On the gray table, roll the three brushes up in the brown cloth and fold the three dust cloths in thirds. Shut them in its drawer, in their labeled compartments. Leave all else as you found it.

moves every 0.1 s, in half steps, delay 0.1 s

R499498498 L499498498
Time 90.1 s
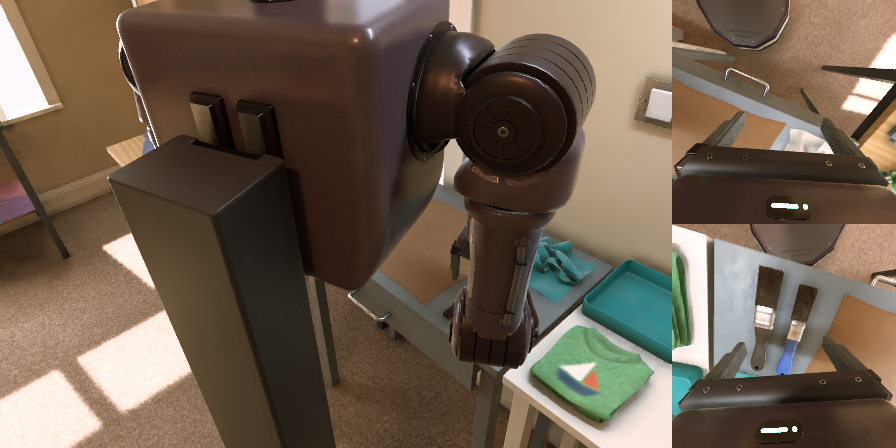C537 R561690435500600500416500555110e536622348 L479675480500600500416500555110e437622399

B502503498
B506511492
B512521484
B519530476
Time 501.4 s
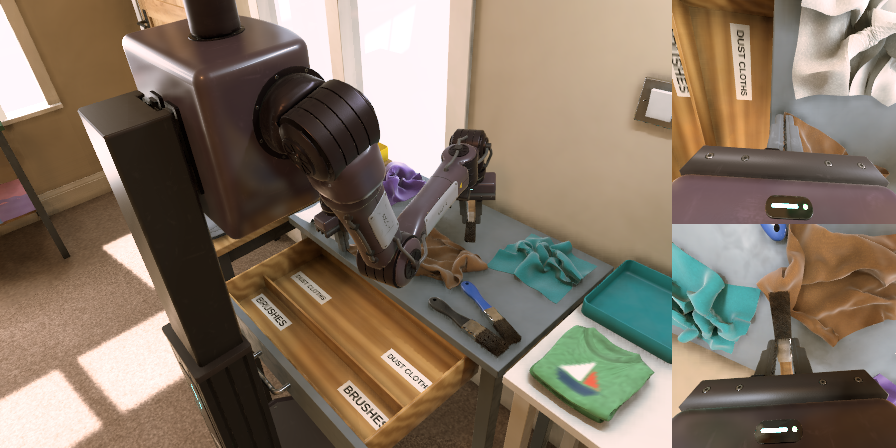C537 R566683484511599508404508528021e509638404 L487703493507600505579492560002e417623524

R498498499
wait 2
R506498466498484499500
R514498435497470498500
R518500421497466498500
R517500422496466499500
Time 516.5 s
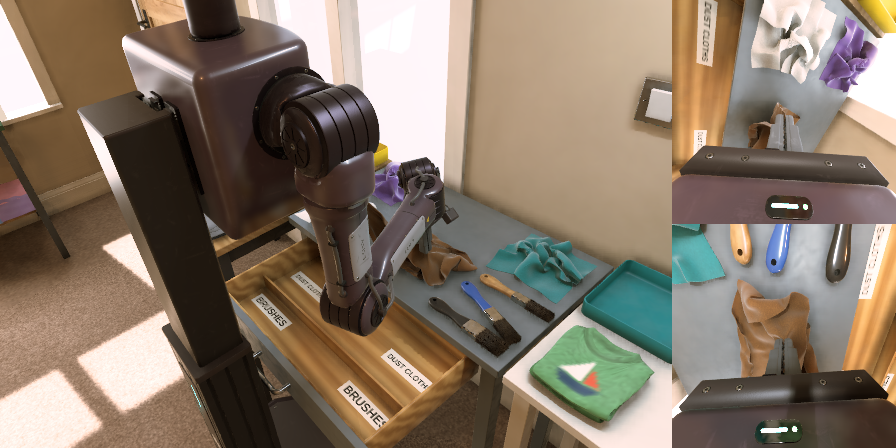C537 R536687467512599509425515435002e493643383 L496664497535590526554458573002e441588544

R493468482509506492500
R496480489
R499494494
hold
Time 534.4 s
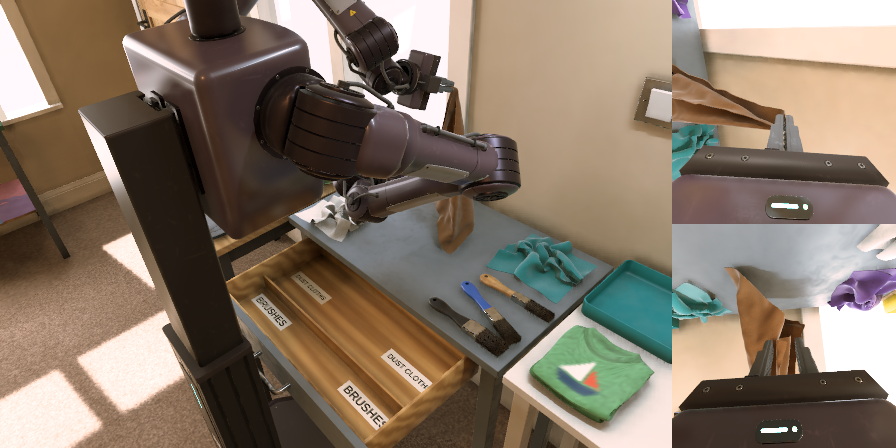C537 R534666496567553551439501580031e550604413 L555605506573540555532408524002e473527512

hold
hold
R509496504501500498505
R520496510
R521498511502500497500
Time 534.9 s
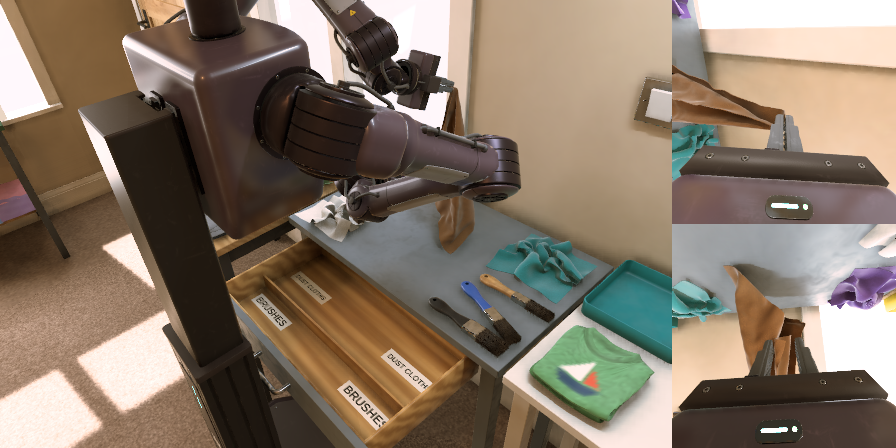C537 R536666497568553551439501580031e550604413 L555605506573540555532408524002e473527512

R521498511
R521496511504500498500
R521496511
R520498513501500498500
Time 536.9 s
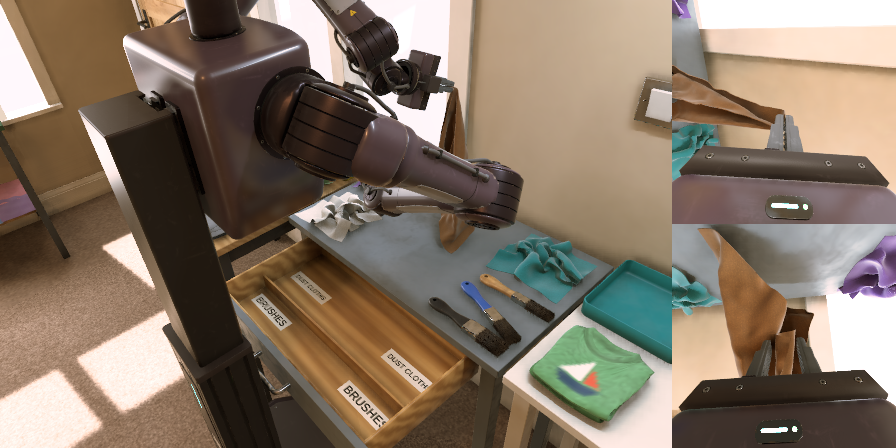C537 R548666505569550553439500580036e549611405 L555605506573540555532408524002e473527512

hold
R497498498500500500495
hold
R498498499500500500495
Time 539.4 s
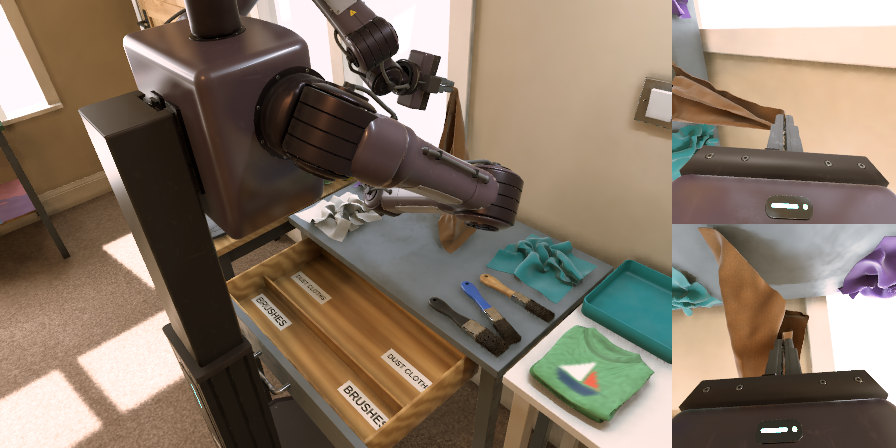C537 R548666505569550552439500580002e548612404 L555605506573540555532408524002e473527512

R496482462486490492500 L484502511
R498480456483488489500 L482502514
R496482456483490489500 L482502514
R496480456483490489500 L482502514
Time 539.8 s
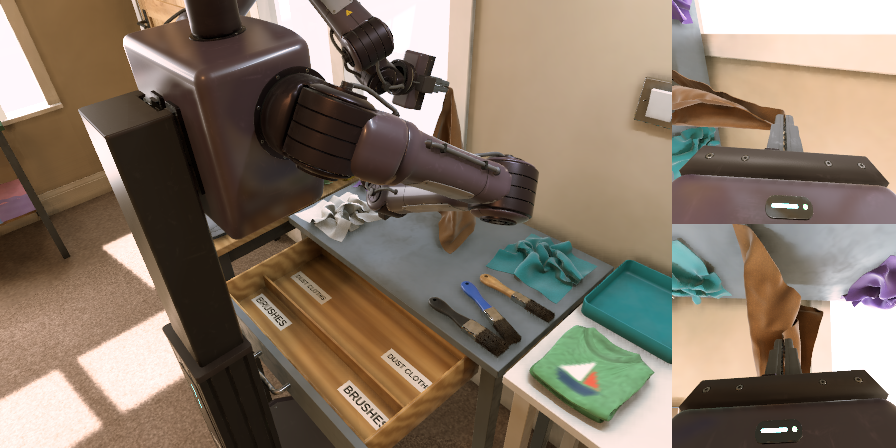C537 R548663496568552552434513574002e554605400 L552606509573540555532408524002e470526515

R499480459481488488500 L482502514
R507478465480486487500 L482504514499498502500
R515476471478484483500 L482506517e486498512
R521474473476482482500 L484506518e485498513
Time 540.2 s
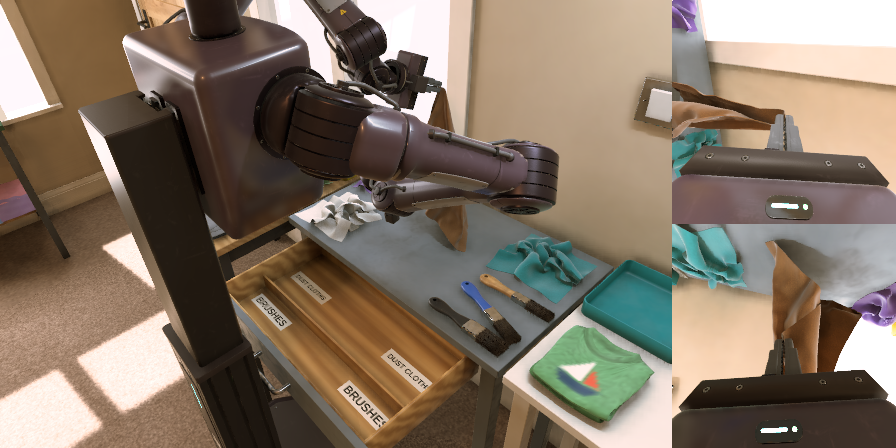C537 R550658489568553551429531563002e559598395 L548608513572541555533409525002e467526518

R521474473478482483500 L485506516e485500516
R521472473478482483500 L483508515
R519474475476482482500 L483508515499500502500
R519474475476484482500 L482508517
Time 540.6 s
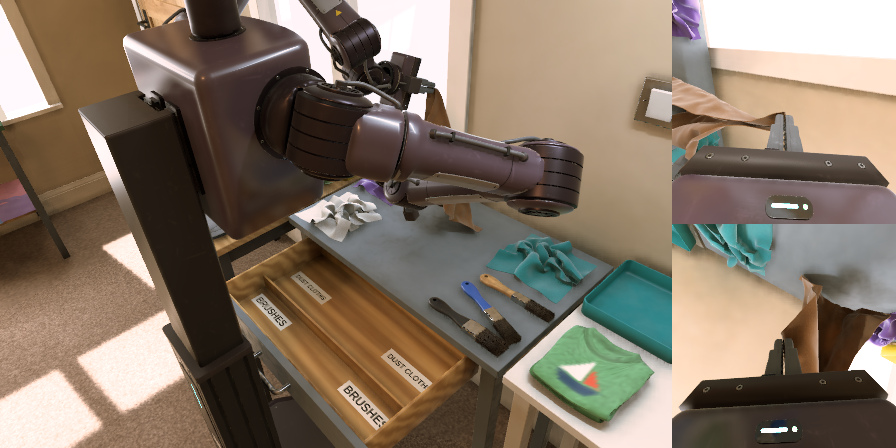C537 R554653484568553551426548548002e561594387 L546609516572542555533409525002e465526520

R519472475479484481500 L484508518
R522468484479484481500 L487508517
R525464494481484483500 L489508514499500502500
R526464495481484483500 L491510516
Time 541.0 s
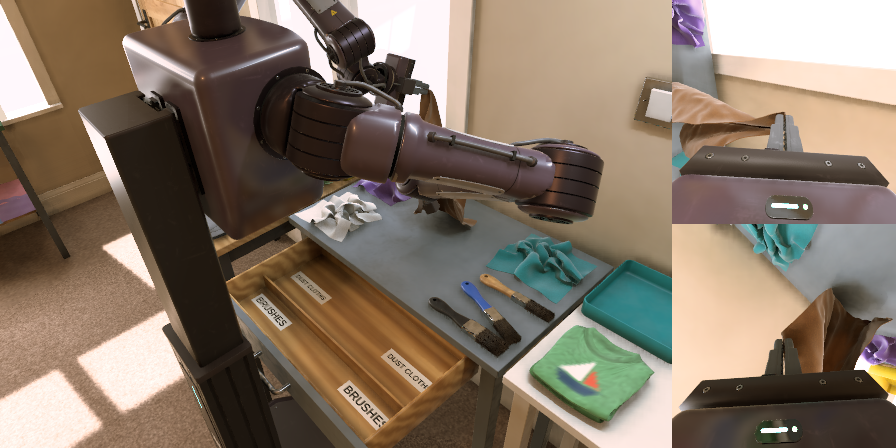C537 R560646480568552551429565529002e562590378 L543611520572542555534409526002e462527523

R528464496481484483500 L492510514497502500500e479514524
R528462496481484483500 L492510514e477518530
R527462498481484483500 L489510517499500502500e479520527
R527462498482484481500 L491510518499500502500e479520524
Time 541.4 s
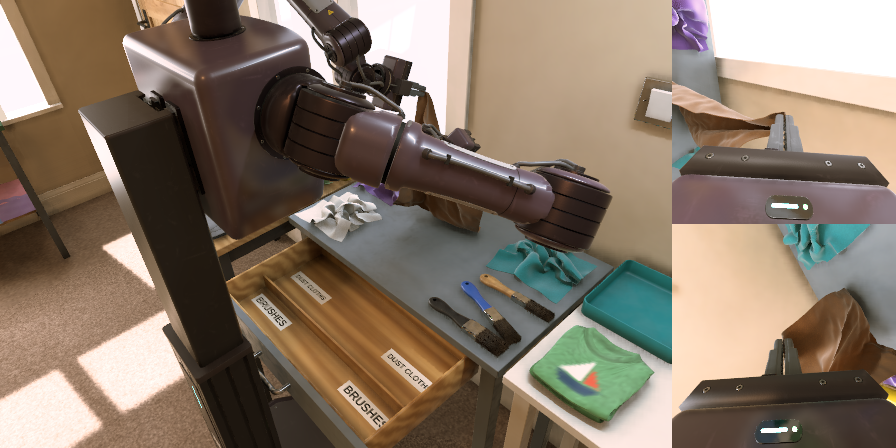C537 R566638479569551552436576510002e560593368 L542614524572544554535410527002e457529528

R527462498482484481500 L493510515499500502500e479520524
R526460502482486481500 L496508515499500502500e481518521
R524460505482488484500 L498508516499500502500e484518518
R523458510482488484500 L498510516e484518518
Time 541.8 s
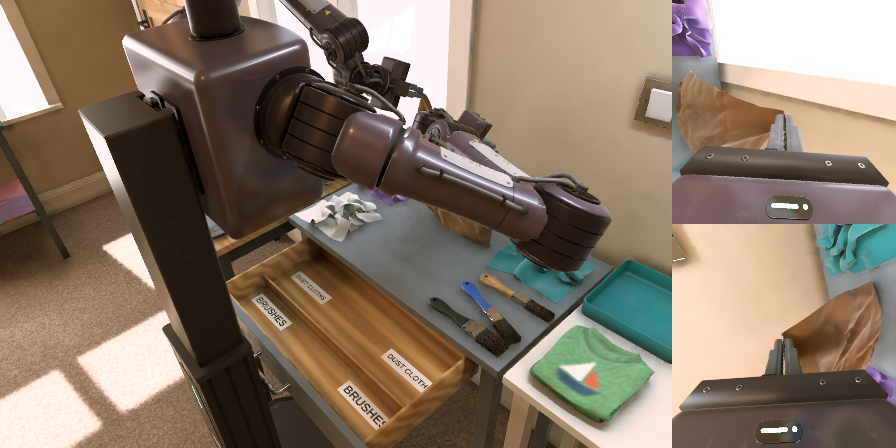C537 R573630479570549553447585491002e557596363 L542616528571546554536411528002e453533533

R523458510483488482500 L499510514e485518516
R523454510483488482500 L499510514499500502500e486518515
R521458506484488485500 L497508513e486518515
R513474503490492490500 L497502508
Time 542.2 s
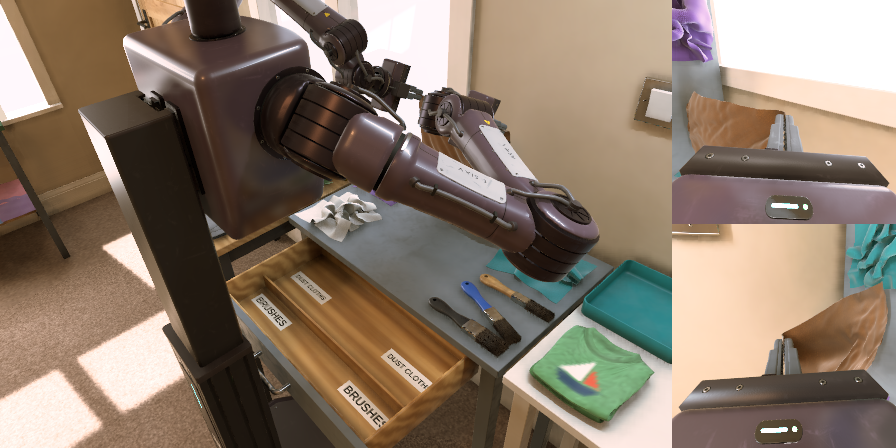C537 R579620482571547553461588474002e555602365 L542619532570547553537412529002e449538538

L497500500
hold
hold
hold
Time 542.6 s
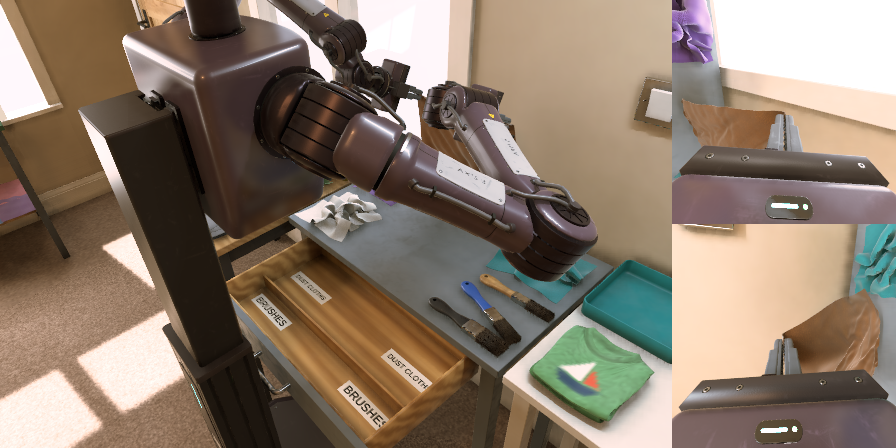C537 R580619482571546553463589472002e555601365 L542619532570547553537412528002e448538538

hold
hold
hold
hold
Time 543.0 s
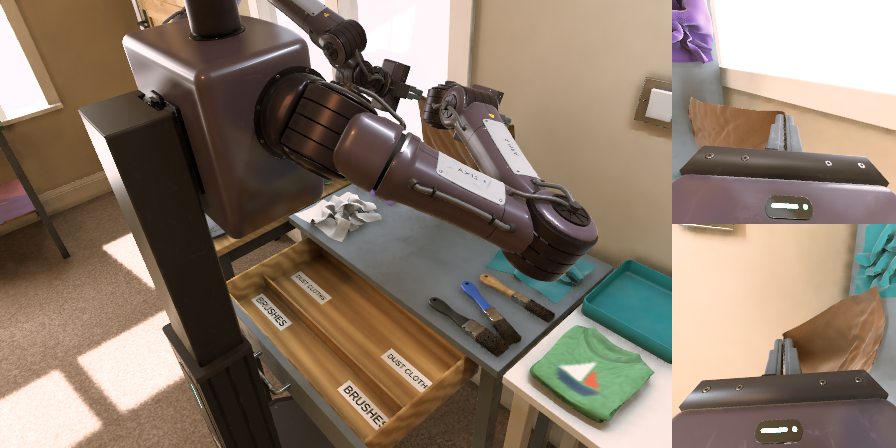C537 R580619482571546553463589472002e556601365 L542619532570547553537412529002e448538538

hold
hold
hold
hold
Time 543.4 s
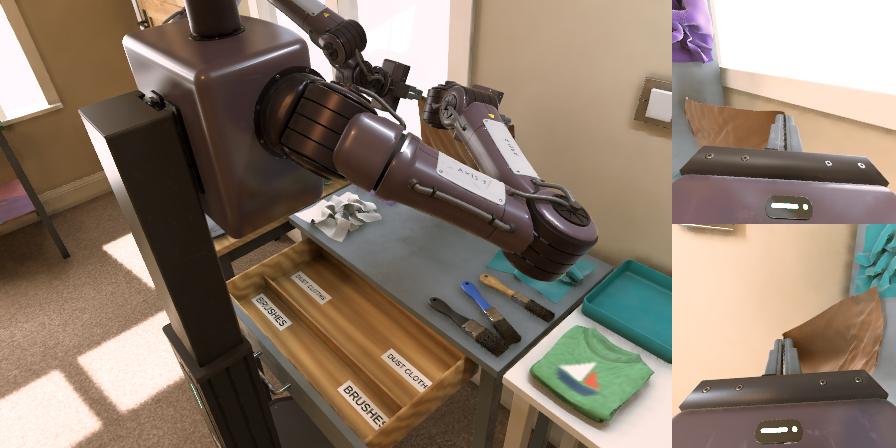C537 R580619482571546553463589472002e556601365 L542619532570547553537412529002e448538538

hold
hold
hold
hold
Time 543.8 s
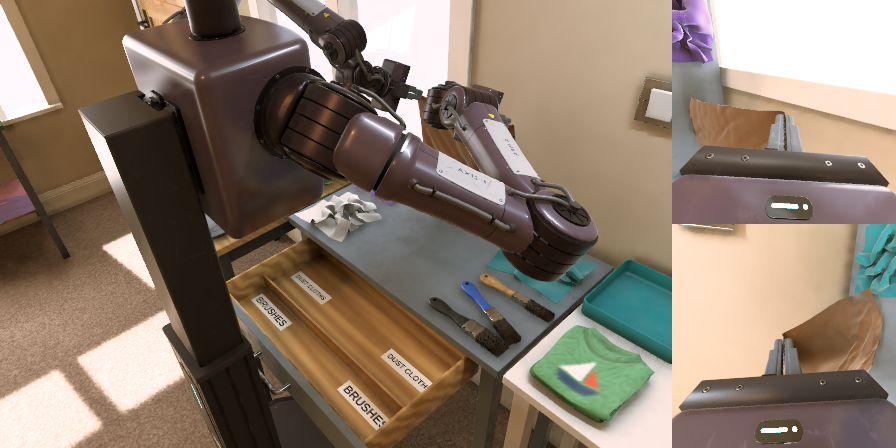C537 R580619482571546553463589472002e556601365 L542619532570547553537412529002e448538538

hold
hold
hold
hold
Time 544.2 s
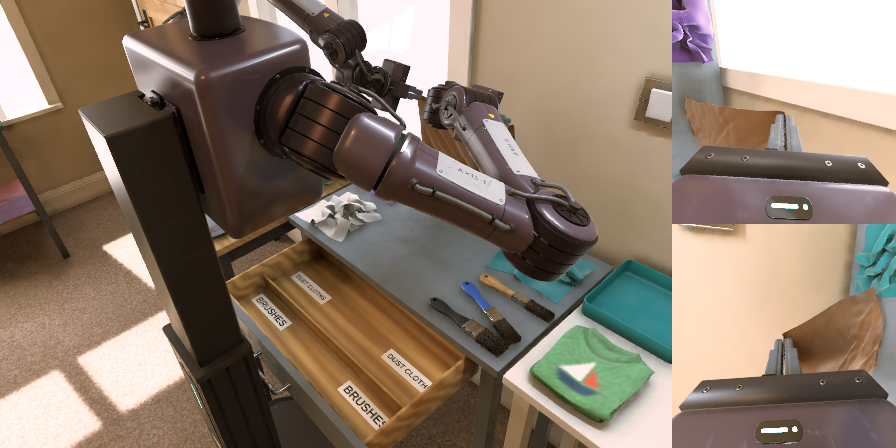C537 R580619482571546553463589472002e556601365 L542619532570547553537412529002e448538538

hold
hold
hold
hold
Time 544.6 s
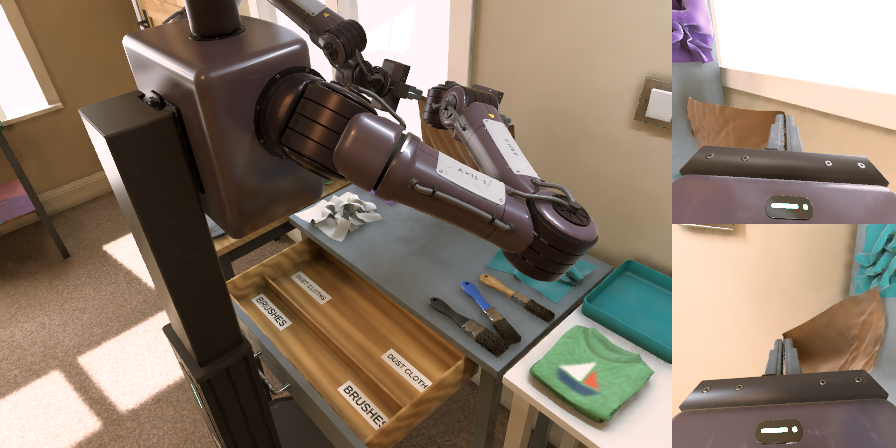C537 R580619482571546553463589472002e556601365 L542619532570547553537412529002e448538538

hold
hold
hold
hold
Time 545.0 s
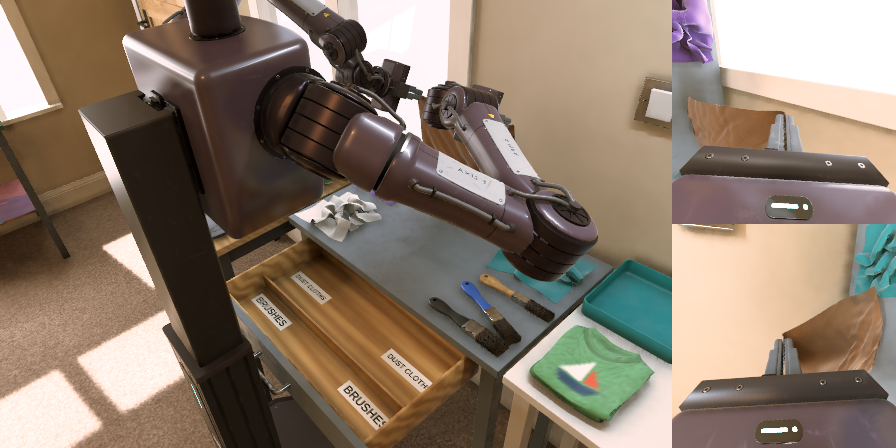C537 R580619482571546553463589472002e556601365 L542619532570547553537412529002e448538538

hold
hold
hold
hold
R496478509 L505514496499500502500e506518505
